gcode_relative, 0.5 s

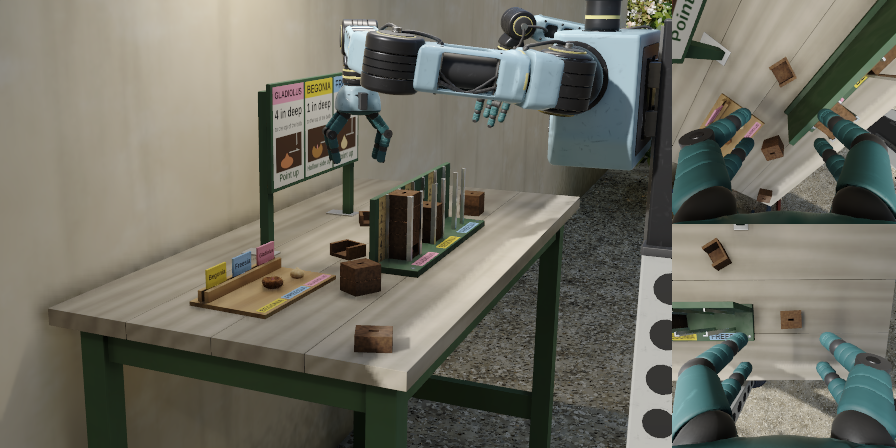R 351 -369 239, 26 0 -97, 0 -100 0, 74, tips 19 -45 131, 19 45 131, -19 45 131, -19 -45 131. L 475 123 214, 2 0 -100, -80 -60 -1, 69, tips 19 43 131, 19 -42 131, -19 -43 131, -19 43 131. Base. Camera -214 1718 498, 41 -88 -24, -91 -42 0

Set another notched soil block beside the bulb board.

T1 G91 G1 X0.0 Y0.0 Z0.0 A0.0 B0.0 C0.0 S74.4
T2 G91 G1 X68.2 Y95.0 Z-50.4 A-0.1 B0.3 C-16.7 S69.4
